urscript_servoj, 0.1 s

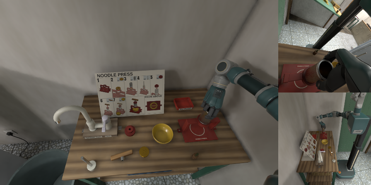R joints 65 60 -72 69 103 -110 -139, 454 -389 1001, 0 0 -100, -86 52 0, 51, tips 14 12 125, 24 79 125, 7 78 126, -9 40 66, -21 39 60. Torso joints 823. Base. Camera 133 -10 1542, 66 -5 -75, -7 -100 0
servoj([1.1275, 1.0438, -1.2529, 1.1999, 1.8018, -1.9259, -2.4201])
rq_move(118)
set_thumb([0.014, 0.012, 0.125])
set_index([0.024, 0.079, 0.125])
set_middle([0.007, 0.078, 0.126])
set_ring([-0.009, 0.040, 0.066])
set_little([-0.021, 0.039, 0.060])
set_torso([0.823])
set_base([0.000, 0.000, 0.0000])

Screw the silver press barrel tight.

servoj([1.0564, 1.1395, -1.1910, 1.2200, 1.9742, -1.7174, -2.0524])
rq_move(126)
set_thumb([0.015, 0.014, 0.125])
set_index([0.024, 0.077, 0.125])
set_middle([0.007, 0.076, 0.125])
set_ring([-0.009, 0.040, 0.065])
set_little([-0.021, 0.040, 0.060])
